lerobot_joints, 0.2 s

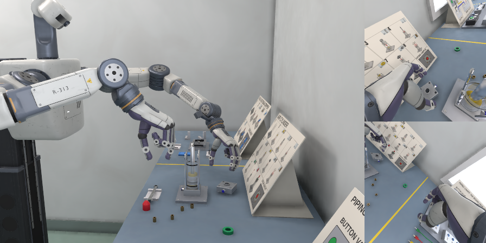R joints 55 81 -41 117 77 -71 25, 499 -370 272, 0 0 -100, 99 17 0, 18, tips 16 24 124, 16 70 126, 6 44 74, -10 40 66, -22 40 59. L joints 92 23 -116 68 120 -29 1, 668 39 107, -17 -25 -96, -83 56 0, 75, tips 15 -2 124, 23 -92 125, 6 -92 125, -10 -40 66, -21 -39 60. Torso joints 710. Base. Camera 629 -1146 517, -9 98 -20, 100 9 -1
{"right_j1.pos": 54.9, "right_j2.pos": 81.4, "right_j3.pos": -41.3, "right_j4.pos": 117.4, "right_j5.pos": 76.8, "right_j6.pos": -70.7, "right_j7.pos": 24.9, "right_grip.pos": 18, "right_thumb_x.pos": 15.5, "right_thumb_y.pos": 24.0, "right_thumb_z.pos": 124.4, "right_index_x.pos": 15.5, "right_index_y.pos": 69.9, "right_index_z.pos": 125.9, "right_middle_x.pos": 6.5, "right_middle_y.pos": 43.5, "right_middle_z.pos": 73.8, "right_ring_x.pos": -9.7, "right_ring_y.pos": 40.1, "right_ring_z.pos": 66.1, "right_little_x.pos": -21.8, "right_little_y.pos": 39.6, "right_little_z.pos": 59.4, "left_j1.pos": 91.6, "left_j2.pos": 23.2, "left_j3.pos": -116.1, "left_j4.pos": 68.2, "left_j5.pos": 119.5, "left_j6.pos": -28.7, "left_j7.pos": 1.1, "left_grip.pos": 78, "left_thumb_x.pos": 15.1, "left_thumb_y.pos": -1.7, "left_thumb_z.pos": 124.3, "left_index_x.pos": 23.4, "left_index_y.pos": -91.7, "left_index_z.pos": 125.0, "left_middle_x.pos": 6.1, "left_middle_y.pos": -91.7, "left_middle_z.pos": 125.1, "left_ring_x.pos": -9.6, "left_ring_y.pos": -40.1, "left_ring_z.pos": 66.5, "left_little_x.pos": -21.1, "left_little_y.pos": -38.6, "left_little_z.pos": 59.7, "t1.pos": 709.9, "forward.pos": 0.0, "left.pos": 0.0, "turn_left.pos": 0.0}

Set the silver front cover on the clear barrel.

{"right_j1.pos": 54.9, "right_j2.pos": 81.4, "right_j3.pos": -41.3, "right_j4.pos": 117.4, "right_j5.pos": 76.8, "right_j6.pos": -70.6, "right_j7.pos": 24.9, "right_grip.pos": 19, "right_thumb_x.pos": 15.5, "right_thumb_y.pos": 23.7, "right_thumb_z.pos": 124.5, "right_index_x.pos": 15.6, "right_index_y.pos": 70.4, "right_index_z.pos": 125.8, "right_middle_x.pos": 6.4, "right_middle_y.pos": 43.7, "right_middle_z.pos": 73.3, "right_ring_x.pos": -9.7, "right_ring_y.pos": 40.0, "right_ring_z.pos": 65.7, "right_little_x.pos": -21.7, "right_little_y.pos": 39.6, "right_little_z.pos": 59.5, "left_j1.pos": 92.0, "left_j2.pos": 20.7, "left_j3.pos": -122.4, "left_j4.pos": 66.4, "left_j5.pos": 116.1, "left_j6.pos": -22.1, "left_j7.pos": 13.7, "left_grip.pos": 78, "left_thumb_x.pos": 15.0, "left_thumb_y.pos": -1.7, "left_thumb_z.pos": 124.1, "left_index_x.pos": 23.4, "left_index_y.pos": -91.4, "left_index_z.pos": 125.5, "left_middle_x.pos": 6.1, "left_middle_y.pos": -90.9, "left_middle_z.pos": 125.1, "left_ring_x.pos": -9.7, "left_ring_y.pos": -39.5, "left_ring_z.pos": 65.9, "left_little_x.pos": -20.9, "left_little_y.pos": -38.5, "left_little_z.pos": 59.7, "t1.pos": 709.9, "forward.pos": 0.0, "left.pos": 0.1, "turn_left.pos": 0.0}
